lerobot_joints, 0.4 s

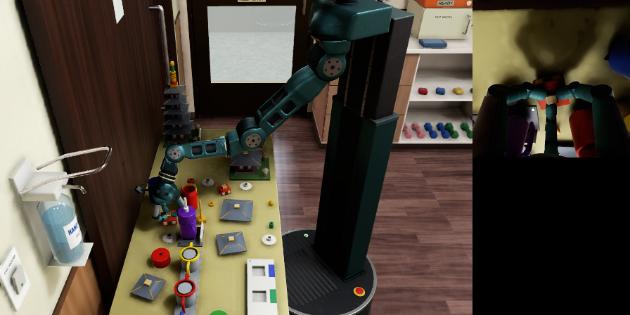R joints 18 39 48 33 -62 123, 620 -123 744, 0 0 -100, -87 -49 0, 18, tips 0 -17 135, 14 8 136, -15 9 136. Torso joints 630. Base. Camera 951 1019 1808, -39 -72 -57, -88 48 -1
{"j1.pos": 18.3, "j2.pos": 39.2, "j3.pos": 48.2, "j4.pos": 32.8, "j5.pos": -62.1, "j6.pos": 123.2, "grip.pos": 12, "thumb_x.pos": 0.0, "thumb_y.pos": -16.9, "thumb_z.pos": 135.1, "index_x.pos": 14.5, "index_y.pos": 8.4, "index_z.pos": 136.2, "middle_x.pos": -15.2, "middle_y.pos": 8.8, "middle_z.pos": 136.0, "t1.pos": 629.7, "forward.pos": 0.0, "left.pos": 0.0, "turn_left.pos": 0.0}

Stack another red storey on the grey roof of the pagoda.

{"j1.pos": 18.2, "j2.pos": 39.3, "j3.pos": 48.3, "j4.pos": 32.7, "j5.pos": -62.1, "j6.pos": 123.4, "grip.pos": 2, "thumb_x.pos": 0.0, "thumb_y.pos": -1.6, "thumb_z.pos": 123.8, "index_x.pos": -7.4, "index_y.pos": -4.6, "index_z.pos": 116.3, "middle_x.pos": 6.8, "middle_y.pos": -4.2, "middle_z.pos": 116.2, "t1.pos": 675.4, "forward.pos": 0.0, "left.pos": 0.0, "turn_left.pos": 0.0}
